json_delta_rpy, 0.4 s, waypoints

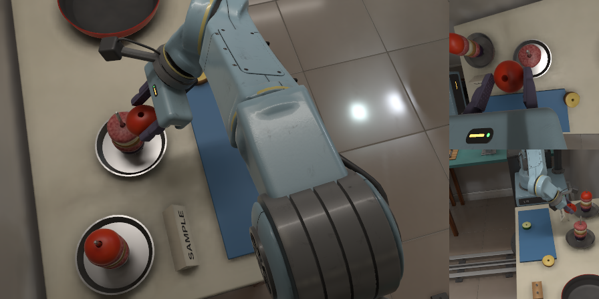R 631 150 179, -1 64 -77, 100 1 -1, 52. Camera 301 118 778, 34 -12 -93, -27 -96 2

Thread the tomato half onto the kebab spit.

{"arm": {"position": {"x": 0.1, "y": 2.8, "z": 2.2}, "rotation": {"roll": 0.2, "pitch": -0.7, "yaw": -0.5}, "grip": 0.70}}
